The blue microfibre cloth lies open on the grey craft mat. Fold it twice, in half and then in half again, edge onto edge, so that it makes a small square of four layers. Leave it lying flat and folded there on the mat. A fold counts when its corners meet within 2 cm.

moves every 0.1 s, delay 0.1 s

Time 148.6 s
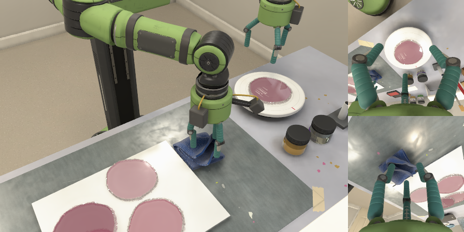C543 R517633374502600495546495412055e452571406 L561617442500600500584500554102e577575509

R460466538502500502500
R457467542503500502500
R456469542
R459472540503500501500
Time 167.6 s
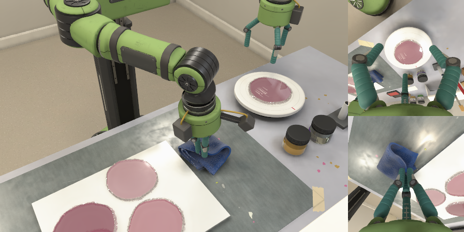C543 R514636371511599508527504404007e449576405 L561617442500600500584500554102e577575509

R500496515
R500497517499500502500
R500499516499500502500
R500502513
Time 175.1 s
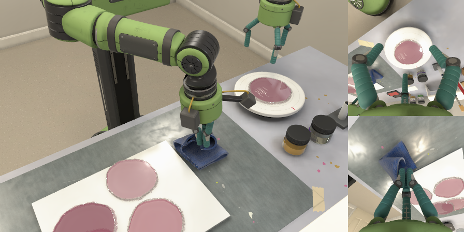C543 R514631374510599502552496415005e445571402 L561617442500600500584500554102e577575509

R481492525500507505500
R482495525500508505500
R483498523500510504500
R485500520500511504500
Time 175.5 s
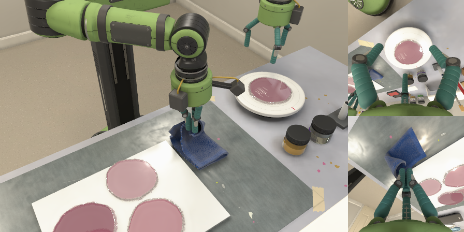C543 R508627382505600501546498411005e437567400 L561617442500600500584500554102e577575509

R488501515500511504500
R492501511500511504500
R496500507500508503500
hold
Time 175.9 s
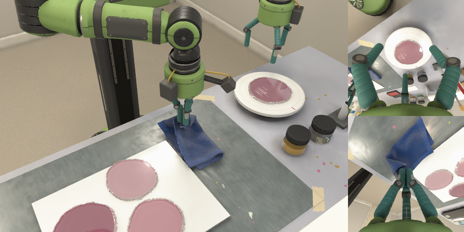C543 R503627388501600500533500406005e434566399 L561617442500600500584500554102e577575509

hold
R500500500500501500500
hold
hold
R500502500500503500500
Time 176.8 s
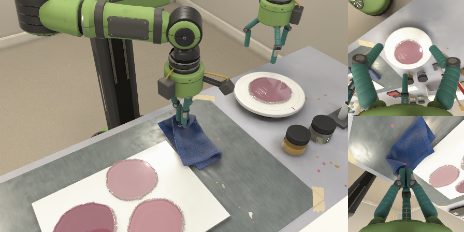C543 R503628389500600500526500403005e434566399 L561617442500600500584500554102e577575509

R496513507500513500500
R494513508500514500500
R493513509500515500500
R492511510500517500500e493501498
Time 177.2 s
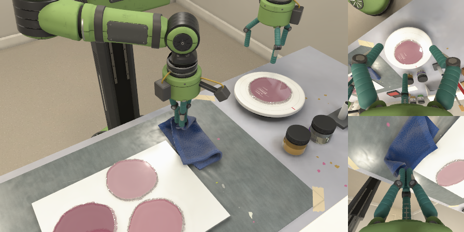C543 R502632391500600500512500401005e433568399 L561617442500600500584500554102e577575509

R493510510500519500500e494498499
R494507508500520500500e495498499
R495505506500520500500
R497502503500515500500
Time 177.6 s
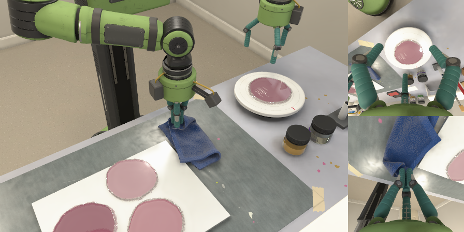C543 R500636394500600500492500400005e430568398 L561617442500600500584500554102e577575509

R498502502
hold
hold
hold
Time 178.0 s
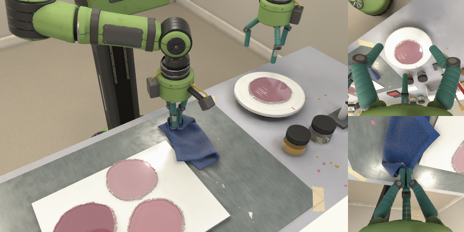C543 R499636395500600500479500402005e430568398 L561617442500600500584500554102e577575509

R500500500500500500512
hold
R500499500
hold
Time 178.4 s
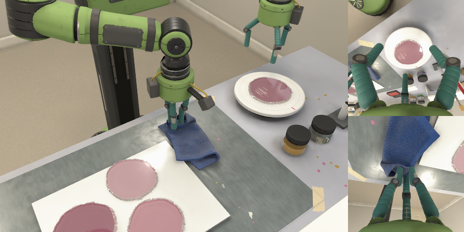C543 R499637395500600500479500402017e430568398 L561617442500600500584500554102e577575509

R500499500500500500517
R500498500
R501497500
R501494498
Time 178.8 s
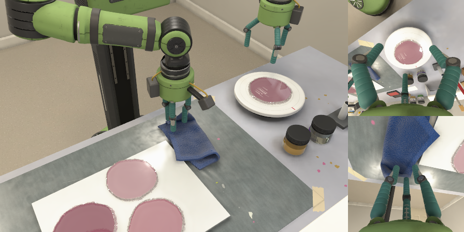C543 R499636395500600500479500402034e429568398 L561617442500600500584500554102e577575509

R502492496
R503490491
R504489487
R506490481
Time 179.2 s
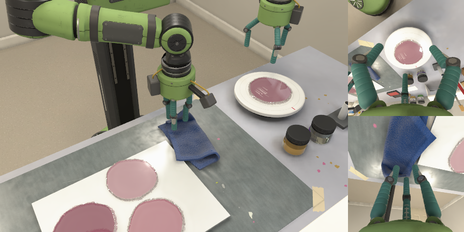C543 R500633392500600500479500402034e430567398 L561617442500600500584500554102e577575509

R507491477
R507493474
R507494474
R505496478
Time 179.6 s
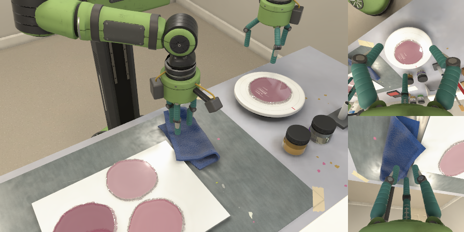C543 R502630385500600500479500402034e434566399 L561617442500600500584500554102e577575509

R504497483
R503499490
hold
R500500498
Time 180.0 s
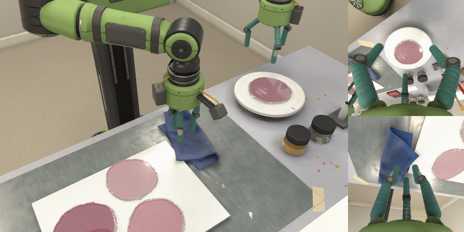C543 R503630380500600500479500402034e435567399 L561617442500600500584500554102e577575509

R500500499
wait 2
R500500499500508501500
R500501497501515502500
R500503495501520503500
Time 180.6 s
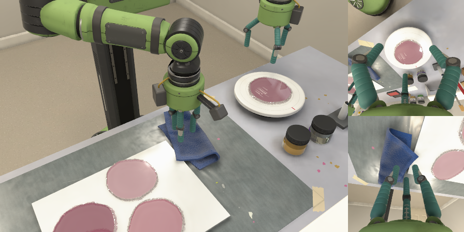C543 R503630380500600500477500403034e436567399 L561617442500600500584500554102e577575509

R500504494502521503500
R499506492501520503500
R499508490501519503500
R498510490501516503500
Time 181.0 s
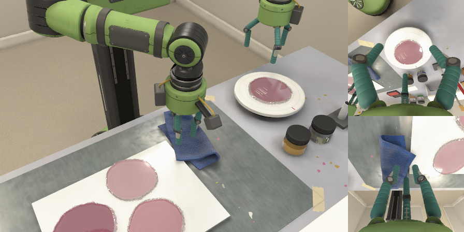C543 R503631378497600502456501410034e439568400 L561617442500600500584500554102e577575509

R499511490501513502500
R499513491500510501500
R499514492500507501500
R499517494
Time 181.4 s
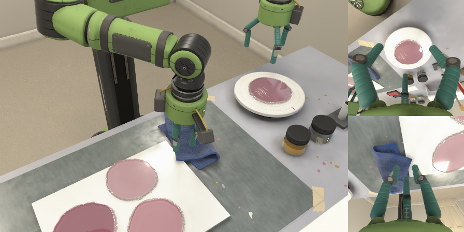C543 R502634375495600504442500419034e442570401 L561617442500600500584500554102e577575509

R499518496
R500518498
R500516500
R501513500
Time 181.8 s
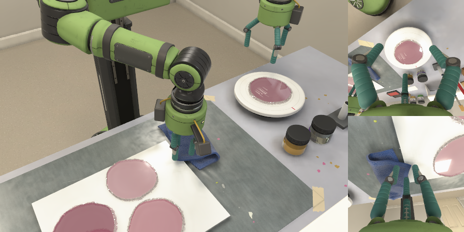C543 R502640373494600504439500421034e443573402 L561617442500600500584500554102e577575509

R500510501
hold
R500503501500500500497
R500501500
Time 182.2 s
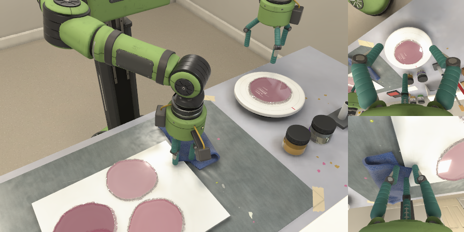C543 R502644373494600504439500421034e444575402 L561617442500600500584500554102e577575509

hold
hold
hold
hold
R500501500500500500490
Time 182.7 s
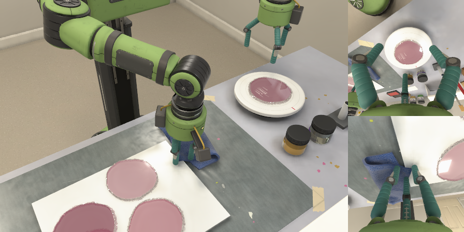C543 R502644373495600504439500421031e444575402 L561617442500600500584500554102e577575509

hold
hold
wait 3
R500501500500500500490
hold
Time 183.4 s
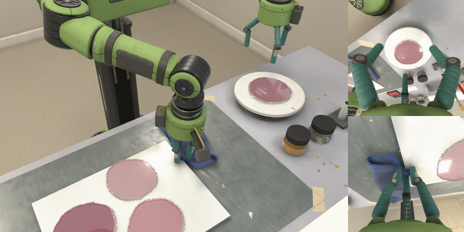C543 R502644373495600504439500421021e444575402 L561617442500600500584500554102e577575509

hold
hold
R500501499500500500494
R500502499500500500494
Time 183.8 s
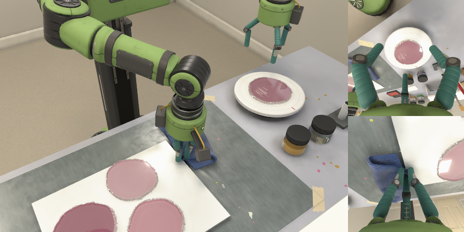C543 R502644374495600504439500421012e444575402 L561617442500600500584500554102e577575509

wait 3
R499501499
R499499499500499500500
R500496499499498499500
R501493498499497499500
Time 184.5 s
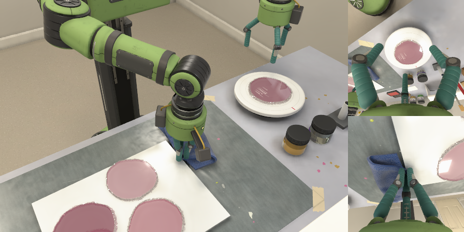C543 R502644373495600504439500420008e444575402 L561617442500600500584500554102e577575509

R502490498499495498500
R504488498499493497500
R506488497498491497500
R510490496498490497500
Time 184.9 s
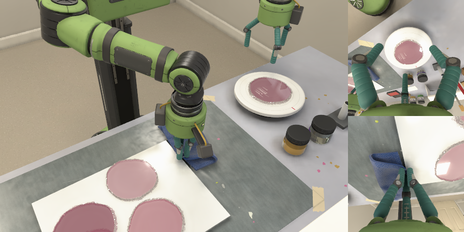C543 R503641373496600503443500418007e442574401 L561617442500600500584500554102e577575509

R513493496498489498500
R516497497499488498500
R518500498499487498500
R518503498498486498500
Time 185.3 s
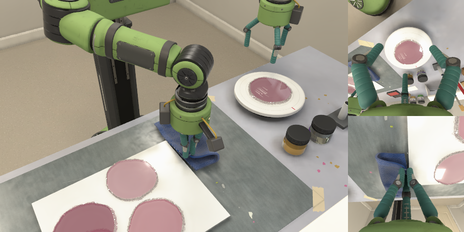C543 R506638372499600500454500411007e445573402 L561617442500600500584500554102e577575509

R518504498498484498500
R516504498498482499500
R512503498498481499500
R508502499498484499500
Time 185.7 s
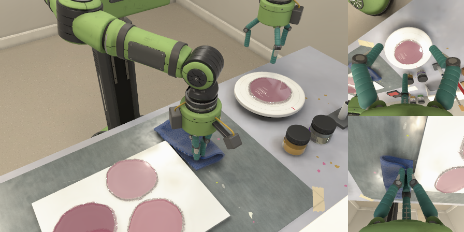C543 R512639371501600499470499405007e451574405 L561617442500600500584500554102e577575509

hold
R502501500499495499500
hold
hold
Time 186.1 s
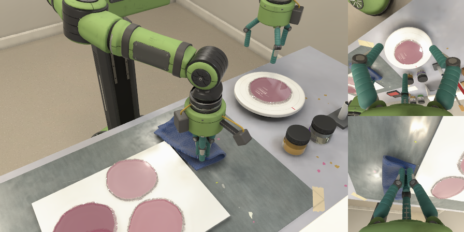C543 R514640371502600497483498401007e452575406 L561617442500600500584500554102e577575509

hold
R499500500501502500500
R499500501501504501500
R498501502502506501500
R498501504501506501500
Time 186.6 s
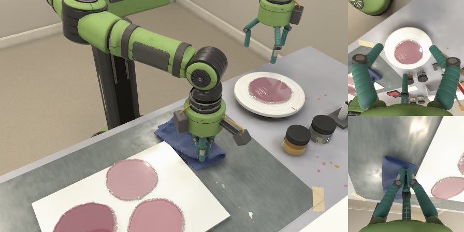C543 R514640371502600497482498402007e452575406 L561617442500600500584500554102e577575509

R497502504501506501500
R497502503501506501500
R497501503501506501500
R498501502502506501500
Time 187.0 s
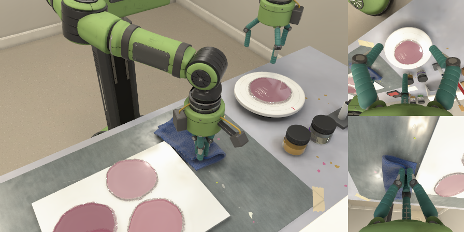C543 R513640372501600499476499403007e452575406 L561617442500600500584500554102e577575509

hold
hold
hold
hold
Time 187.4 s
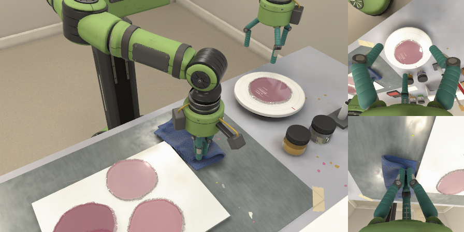C543 R513641372500600500471500404007e452575406 L561617442500600500584500554102e577575509

R500501499499498500500
R500503498498497499503
R500505497498497499500
R500505496499498499510
R502504495
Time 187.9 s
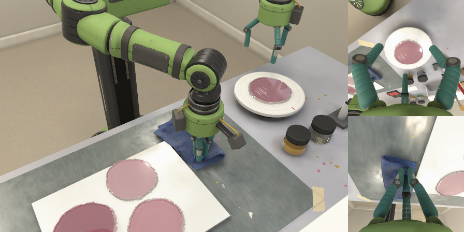C543 R513641372501600499473499404010e451576406 L561617442500600500584500554102e577575509

R502502495500500500511
R503499496
R502495497500499500500
R501490498500497500500
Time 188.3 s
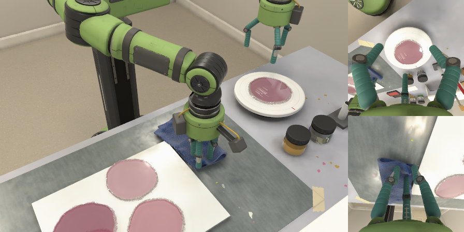C543 R513642370501600499473499404030e454576407 L561617442500600500584500554102e577575509

R500485499500494500500
R498482501500490500500
R496481503500487500500
R493482507500485500500
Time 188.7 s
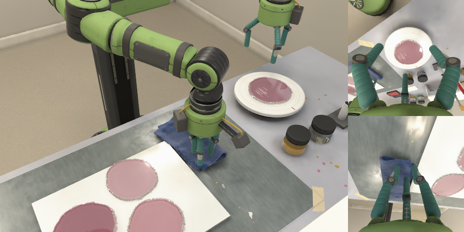C543 R514638370501600499479499402030e453575407 L561617442500600500584500554102e577575509

R491483509500484499500
R488486512500483499500
R486489514501482498500
R484492516501480498500
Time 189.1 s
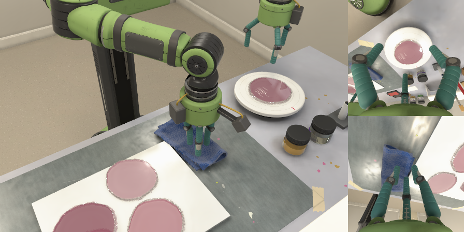C543 R511633373502600499496499400030e447571403 L561617442500600500584500554102e577575509

R483495518501480497500
R482498520501479497500
R481499520502479497500e469496491
R481501520502479497500e470496493
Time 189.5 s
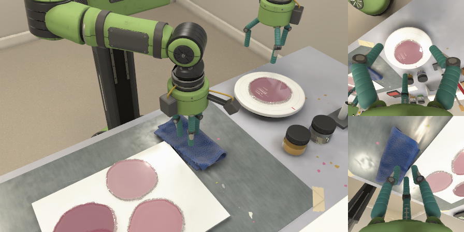C543 R506631378505600500519499402030e436569399 L561617442500600500584500554102e577575509

R481502520501479497500
R482504520501480497500
R483504518501481497500
R484505516501483497500
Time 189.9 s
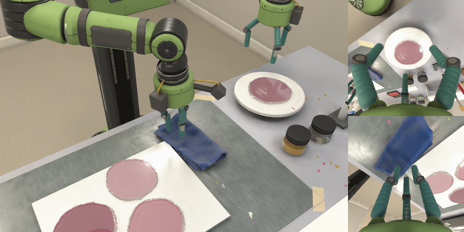C543 R500631385508600502541499409030e427568397 L561617442500600500584500554102e577575509

R485506515500484498500
R487506513500485498500
R490506511500485498500
R491506509500486498500
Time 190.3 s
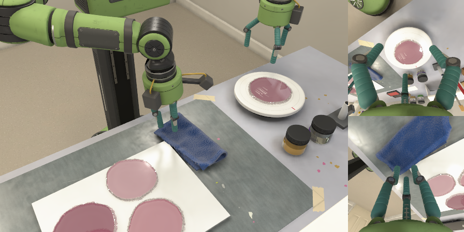C543 R494633390511599504560497420030e419569396 L561617442500600500584500554102e577575509

R492505507499486498500
R494505506499487498500
R495504504499487497500
R497503503499488497500
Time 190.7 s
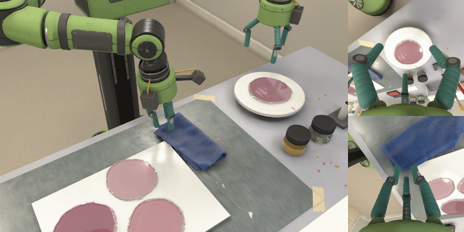C543 R492634393512599505570495429030e416570396 L561617442500600500584500554102e577575509

R498502502499489498500
R499501501499492499500
hold
hold
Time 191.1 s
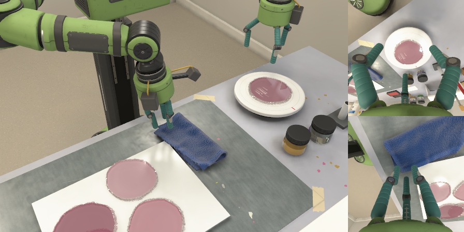C543 R491635393514599506579492439030e414571396 L561617442500600500584500554102e577575509

hold
hold
R500503500
R500506500
R499511500501500499500
